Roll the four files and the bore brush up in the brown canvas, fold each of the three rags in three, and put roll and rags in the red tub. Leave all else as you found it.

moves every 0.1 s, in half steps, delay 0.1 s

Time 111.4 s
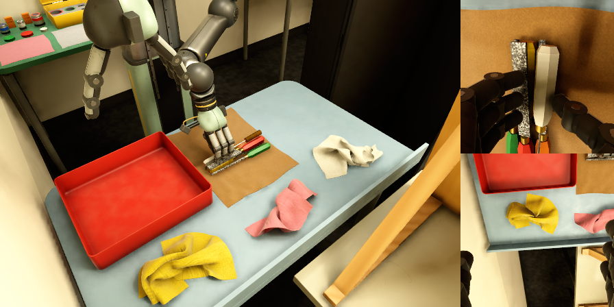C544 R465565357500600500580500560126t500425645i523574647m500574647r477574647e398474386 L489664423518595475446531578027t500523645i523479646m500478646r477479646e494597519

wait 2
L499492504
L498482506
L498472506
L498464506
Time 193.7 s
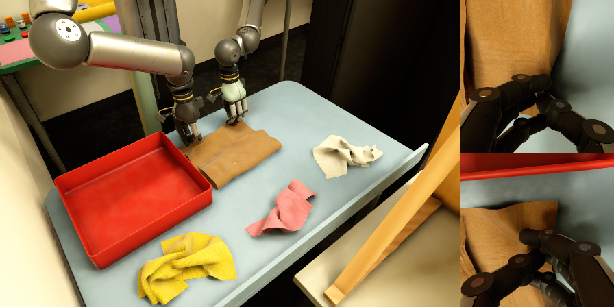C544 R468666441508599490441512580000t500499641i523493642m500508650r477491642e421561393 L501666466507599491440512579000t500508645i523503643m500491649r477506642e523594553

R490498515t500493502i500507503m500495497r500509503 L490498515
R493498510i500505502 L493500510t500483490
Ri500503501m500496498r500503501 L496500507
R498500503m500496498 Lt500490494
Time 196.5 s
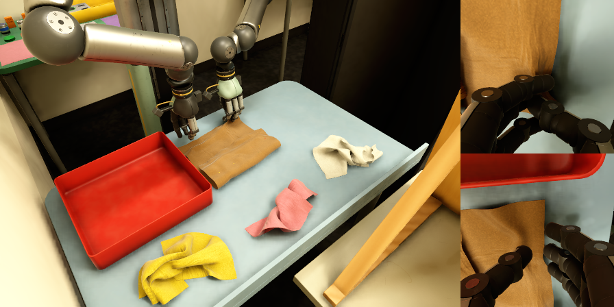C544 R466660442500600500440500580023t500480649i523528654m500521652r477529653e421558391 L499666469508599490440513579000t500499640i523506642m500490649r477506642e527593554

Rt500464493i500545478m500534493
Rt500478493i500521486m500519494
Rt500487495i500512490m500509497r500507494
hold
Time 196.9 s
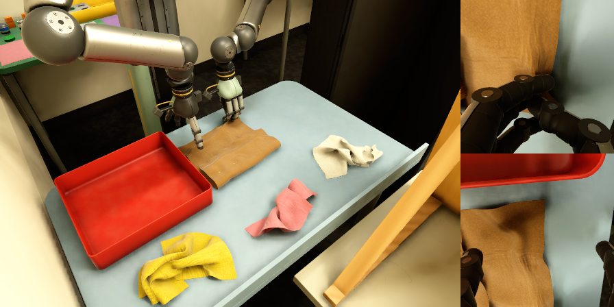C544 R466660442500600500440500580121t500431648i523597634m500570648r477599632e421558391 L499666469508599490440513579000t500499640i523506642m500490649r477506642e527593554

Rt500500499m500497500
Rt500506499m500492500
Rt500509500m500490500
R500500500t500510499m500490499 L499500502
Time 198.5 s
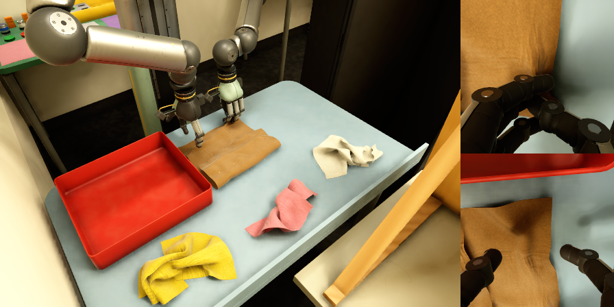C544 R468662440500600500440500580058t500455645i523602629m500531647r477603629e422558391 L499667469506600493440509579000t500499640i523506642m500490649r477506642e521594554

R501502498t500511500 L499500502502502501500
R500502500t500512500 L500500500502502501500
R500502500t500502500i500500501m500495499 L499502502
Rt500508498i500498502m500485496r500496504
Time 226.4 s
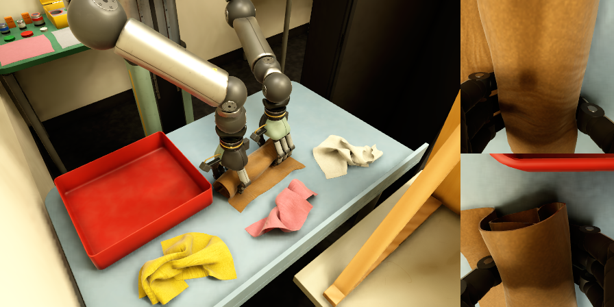C544 R501670398501600499434501576055t500466645i523529647m500539646r477533647e441552394 L531670428501600499434502575053t500539644i523467646m500468646r477470646e508597515

Rr500495500 Lt500491499i500507499m500507499r500505499
Li500508499m500507499r500505500
Rt500502500i500499500m500499500r500499500 Lt500492499i500508499m500507499r500505500
Rt500506499i500497500m500497500r500498500 Lt500492499i500508499m500507499
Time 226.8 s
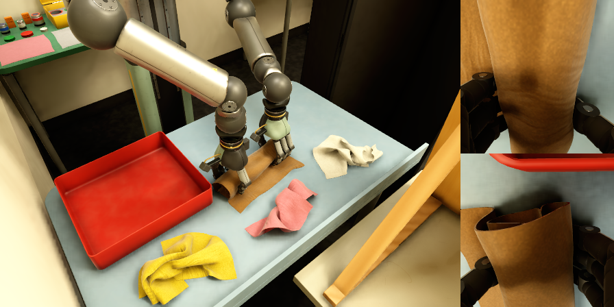C544 R501670398501600499434501576057t500464645i523529647m500539646r477531647e441552394 L531670428501600498434502575046t500535644i523469646m500471646r477474645e508597515

Rt500510498i500495499m500495500r500496499 Li500508499m500507499r500504499
Rt500511498i500494499m500494500r500495499
Rt500509498i500493499m500495500r500494499 Lt500496500r500503500
Rt500507499i500494500m500494500r500495500 Lt500498501i500505500m500504500
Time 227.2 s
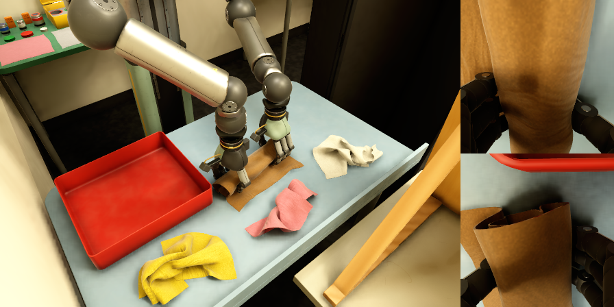C544 R501670398501600499435501576047t500472644i523526646m500537646r477528646e441552394 L531670428501600498434502575041t500533644i523472646m500473646r477475646e508597515

Rt500506499i500494500m500493500r500495500 Lt500499501r500502501
Rt500506499i500495499m500492499r500495499 Lt500500501i500503500m500503500r500501500
R497502501t500506499i500495499r500495499 Lr500501500
R496502502t500504500m500496500r500496500 Lt500499500
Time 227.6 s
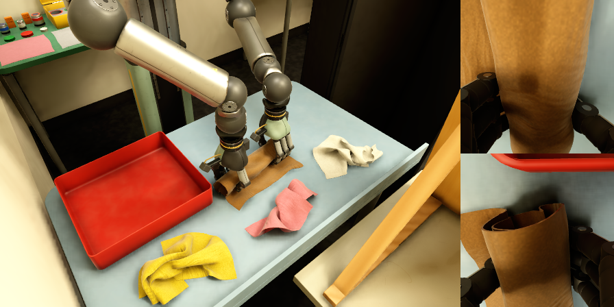C544 R501670398501600499435501576039t500475643i523522646m500532646r477525646e441552394 L531670428501600498434502575043t500534645i523473647m500474647r477475646e508597515

Rt500502500i500497500r500497500
Rt500501500m500500501 Lt500499500m500502500
R496502502t500501500i500498500r500498500 Li500502500
Rt500500501m500501500 Lt500499500
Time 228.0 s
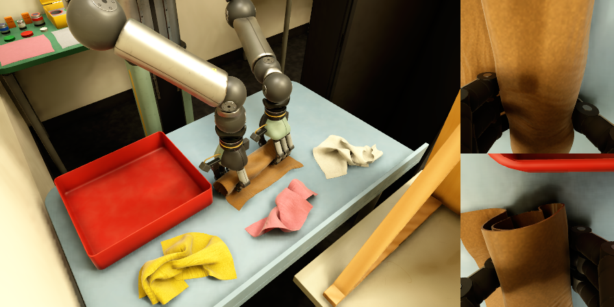C544 R501670398502600499435502576036t500475644i523521646m500529646r477524646e441552394 L531670428501600498434502575043t500535645i523473647m500474647r477475646e508597515

R495502504i500499500r500499500 L498502503t500500501
Lt500501500
Rt500501500m500501501
Rt500501500
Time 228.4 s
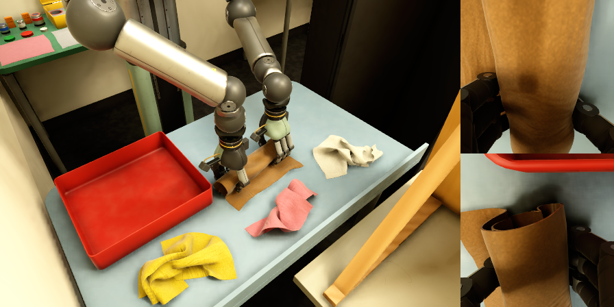C544 R501670398502600498435502576038t500473645i523521646m500529646r477524646e441552394 L531670428501600498434502575044t500535645i523473647m500474647r477475646e508597515

Lt500499500
R495502504
hold
Rt500501500
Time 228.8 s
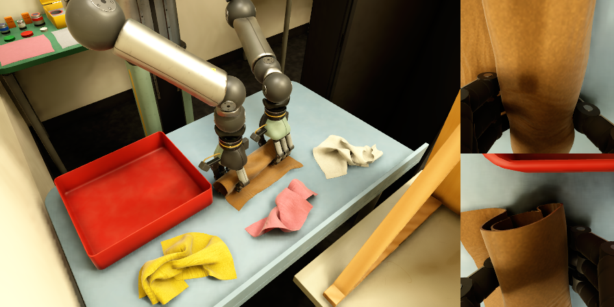C544 R501670398502600498435502576037t500473645i523521646m500528646r477524646e441552394 L531670428501600498434502575044t500536645i523473647m500474647r477476646e508597515

hold
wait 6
Rt500504499i500497500m500501500r500497500 Lt500496499i500503499m500503499r500502500
R498500503t500507498i500496499m500499500r500496500 Lt500492499i500505499m500505499r500503500
Rt500510497i500494499m500497500r500494499 Lt500489498i500507498m500507498r500505499
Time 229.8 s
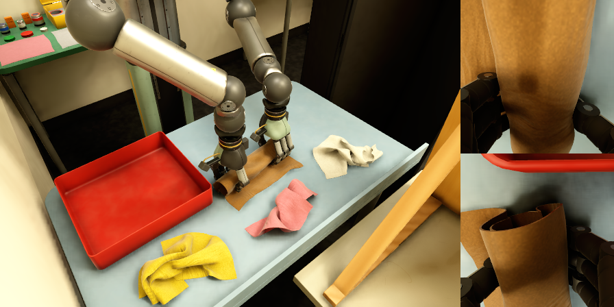C544 R500670398502600498435502576037t500473645i523521646m500528646r477524646e440552394 L531670428501600498434502575044t500536645i523473647m500474647r477476646e508597515

Rt500510497 L498500503m500506499
Lm500507499
Rt500509498i500494499m500498500r500495499 Lr500505499
R499498502t500509498r500495499 L499500504t500493499i500505499r500506499
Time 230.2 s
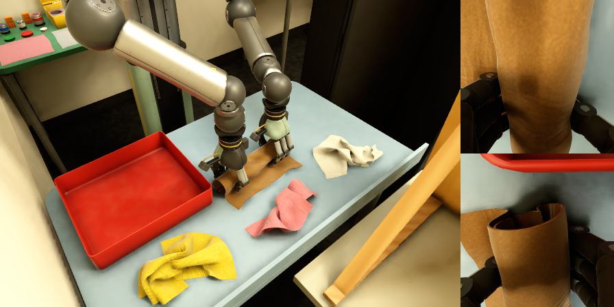C544 R500670399502600498435502576032t500476644i523520646m500526646r477522646e441552394 L531670428501600498434502576038t500531644i523476646m500476647r477476646e508597515

hold
Ri500494498m500498499r500494499
Rt500509498i500493498 L499500502i500506500m500507499r500506499
Lt500494499r500505499
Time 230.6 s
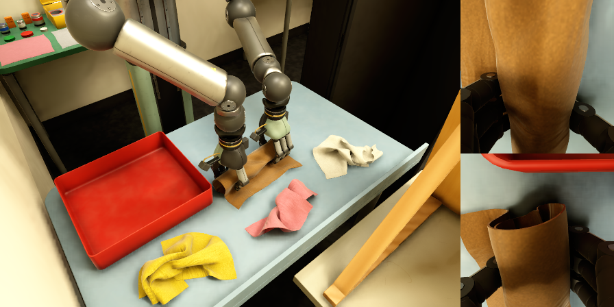C544 R500669399501600498435502576030t500476644i523520647m500525646r477522646e440552394 L531670428501600499434502576036t500530643i523477646m500476647r477477646e508597515

Lt500496500m500505499
Lt500497500i500503499m500504499r500503500
Lt500498500m500503499r500502500
Rt500508498 Lt500499500r500501500
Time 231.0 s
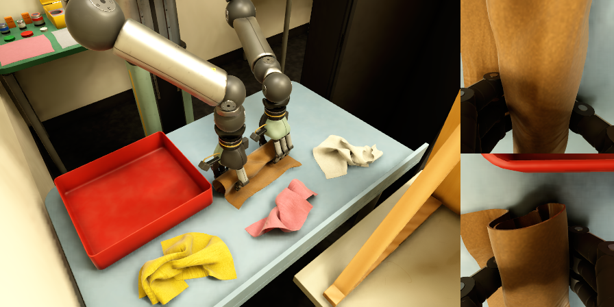C544 R500669399502600498435502576029t500477645i523520647m500524645r477522646e440552394 L531670428501600499434502575033t500529644i523479646m500478647r477480646e508597515

Rt500507498r500494499 Lt500500501i500501500m500502500
Ri500494498
Ri500494499
Rm500500501r500495499
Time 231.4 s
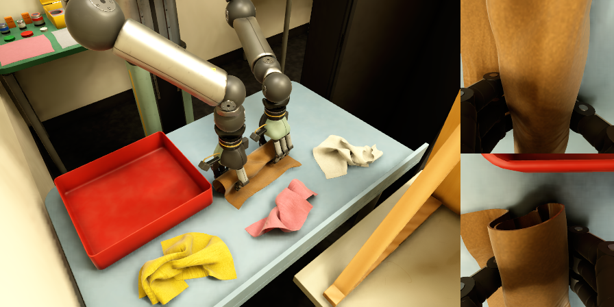C544 R500669399502600498435502576029t500477645i523520647m500524645r477522647e440552394 L531670428501600499434502575034t500531645i523479646m500479647r477480646e508597515

hold
Rt500506498
Ri500495499
R499498502t500505499m500501500 L499496502
R499494502t500504499r500496499 L499492502
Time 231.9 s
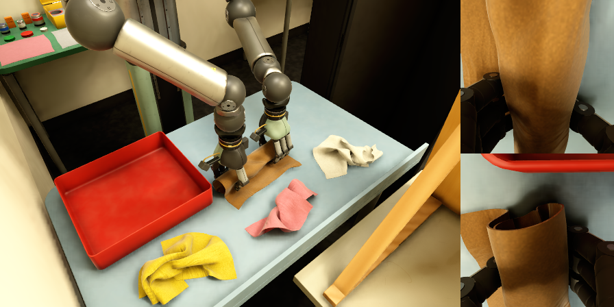C544 R500669399501600498435502576030t500476645i523520647m500524646r477523647e440552394 L531670428501600499434502575035t500531645i523478647m500479647r477480646e508597515

R499488502i500496499 L501488503502500501500
R498482503 L501482503t500499500
R498478503502500501500 L499476502
R498476503t500502500m500501500r500497500 L498476503502500501500
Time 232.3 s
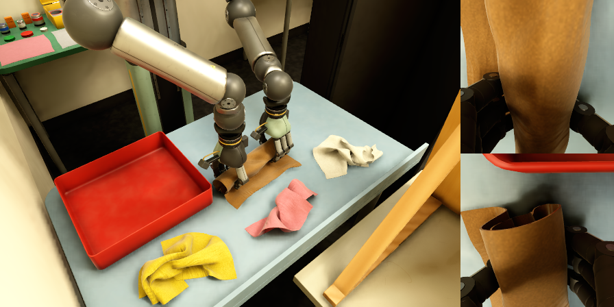C544 R500667399501600499435502576030t500477644i523518647m500525646r477522647e440551393 L531668428501600500434501575035t500531645i523478647m500479647r477480646e508597515

R497474505503500502500i500498499 L497474505502500504500
R494474508504500505500r500499500 L497472505502500504500
R493472510506502506500i500499500e506482494 L496470507505502503500
R491470513508502506500e504480493 L494468508508502506500
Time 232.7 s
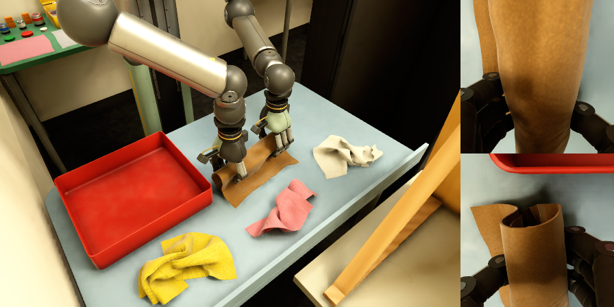C544 R499662400499600501435499576030t500478644i523517646m500526646r477519646e439549391 L530663429499600501434499575034t500531645i523478647m500479647r477480646e507597515

R488468514510502507500 L491466511509502508500
R489466517509502508500 L488468514511504509500
R489468517509502508500 L490472515510504507500t500497500i500495500m500494500r500494500
R489472517509502508500t500501500 L492474512510502507500
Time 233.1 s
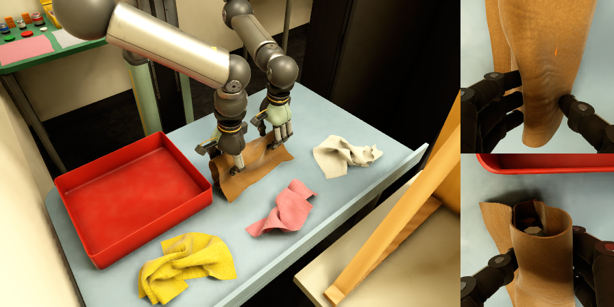C544 R497656403495600507436491576030t500478645i523517647m500526646r477520647e439545390 L528656431494600508436490576033t500531645i523479646m500480647r477480646e505596513

R490478512508502506500 L492480512508502506500
R493484510505502503500 L494486508505502503500
R496488507503502502500t500501500 L496492507503500502500
L498494503
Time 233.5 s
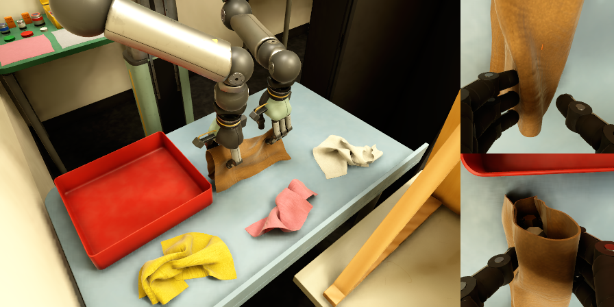C544 R495652405491599513438484577031t500477645i523517647m500526646r477520647e439543389 L527652433490599513438483577036t500528645i523474647m500474647r477474646e504596511

hold
hold
hold
hold
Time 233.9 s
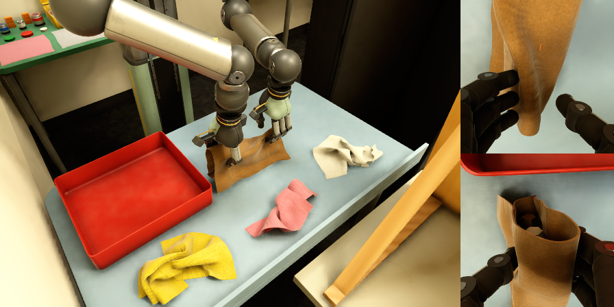C544 R495651405490599514438483577031t500476645i523517647m500526646r477520647e439543389 L527651433490598514438483576037t500528645i523474647m500474647r477474646e504596511

R498502503 Lt500503500i500497500m500497500r500497500
R498506503498500499500 L499498502498500499500t500506500i500493500m500493500r500493500
R497512505497500498500 L499498502497500498500t500506500
R496518507495500497500 L499496502497500498500
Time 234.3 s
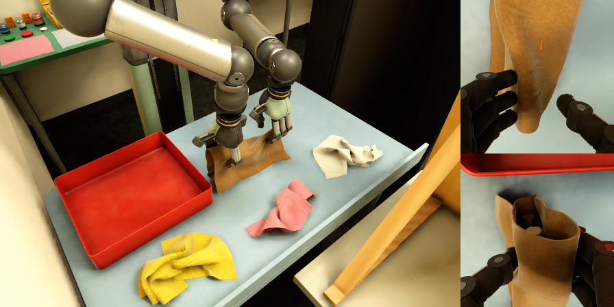C544 R495652406490599513438484577031t500476645i523517647m500526646r477520647e439543389 L527651433490599514438483576041t500530645i523471647m500471647r477471646e504596511

R496526507493502496500 L499496504497500498500
R494530508492502494500 L499496504495500497500
R494532508492502494500 L499496502493500496500t500501500
R494530508492502494500 L499494502493500496500
